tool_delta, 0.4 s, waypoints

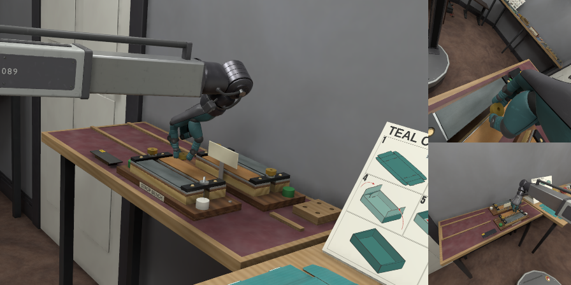R -39 422 1330, 0 100 1, -89 -1 47, 18, tips 14 30 122, 23 61 123, 6 65 123, -8 29 64, -17 31 56. Base. Camera 527, 2 28 96, 100 -9 0

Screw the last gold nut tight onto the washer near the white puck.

R512430497501501493485t502517494i499492498m500492497r500500499l501500501 B500500500
